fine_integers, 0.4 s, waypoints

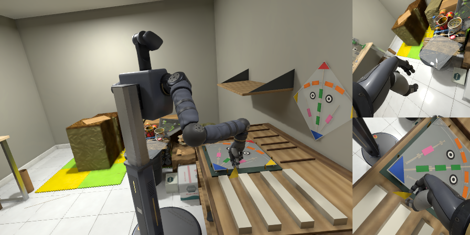R 143 -489 900, -43 -30 -85, 55 66 -51, 6, tips 15 31 124, 16 62 125, 6 43 74, -10 40 66, -21 39 60. L 400 439 1064, 0 0 -100, 0 -100 0, 33, tips 15 -23 125, 24 -71 126, 6 -71 125, -10 -40 66, -21 -39 59. Base. Camera -640 -823 1427, 71 65 -27, 65 -76 -11
14296,-48856,90034,-9816,-25786,6513,647,1512,3132,12421,1551,6214,12504,648,4344,7421,-998,4012,6594,-2131,3895,5972,39992,43920,106393,-31406,-35,-28,3257,1454,-2297,12457,2385,-7053,12570,645,-7056,12532,-968,-4010,6636,-2103,-3938,5919,0,0,0

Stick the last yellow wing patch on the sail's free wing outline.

13629,-49646,89855,-9953,-24225,3788,665,1463,3102,12374,1459,6177,12504,616,4345,7483,-1001,4019,6585,-2096,3895,6032,39993,43912,106396,-31404,-38,-23,3263,1466,-2305,12459,2387,-7047,12572,645,-7022,12536,-977,-4002,6610,-2080,-3933,5918,2,-3,4
